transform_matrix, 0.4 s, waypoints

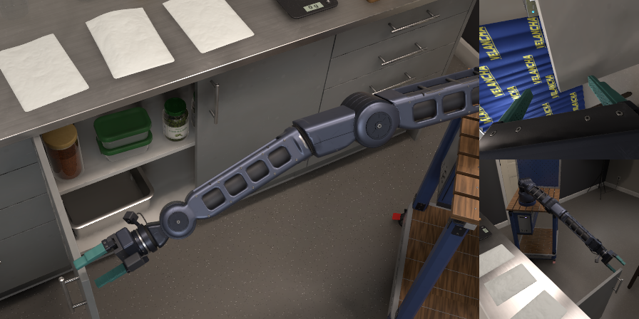R 1081 731 878, 67 69 -28, -20 -20 -96, 108. Camera 637 1316 2172, 14 -61 -78, -96 -28 5
matrix: 0.720 -0.195 0.666 1.081 -0.694 -0.202 0.691 0.731 0.000 -0.960 -0.281 0.878; gripper: 0.108

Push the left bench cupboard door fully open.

matrix: 0.721 -0.348 0.599 1.040 -0.693 -0.360 0.625 0.690 -0.002 -0.866 -0.501 0.904; gripper: 0.110
